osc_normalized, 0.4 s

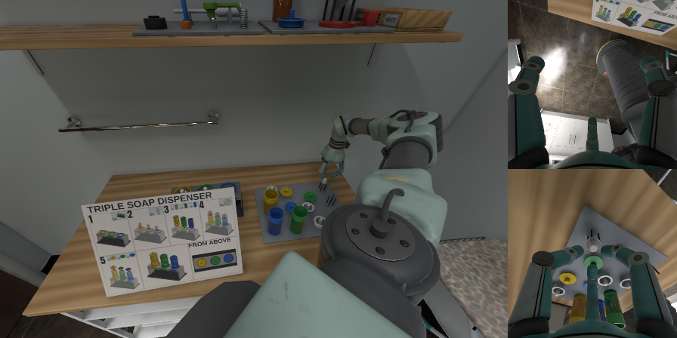R 240 -755 111, 0 0 -100, -74 68 0, 31, tips 0 -24 146, 20 12 146, -20 12 147. L 429 141 483, 0 0 -100, 0 -100 0, 142, tips 0 82 147, 71 -41 147, -71 -41 147. Base. Head -50 41. Camera 79 -67 693, 48 -57 -66, -76 -65 0

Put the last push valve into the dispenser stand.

[-0.010, 0.000, -0.127, 0.000, 0.000, 0.000, 0.57, 0.000, 0.000, 0.000, 0.000, 0.000, 0.000, 0.000, 0.000, 0.000, 0.000, 0.000, 0.000, 0.000, 0.000, 0.000, -1.00, 0.000, 0.000, 0.000, 0.000, 0.000, 0.000, 0.000, 0.000, 0.000, 0.000, 0.000, 0.000, 0.000, 0.000]
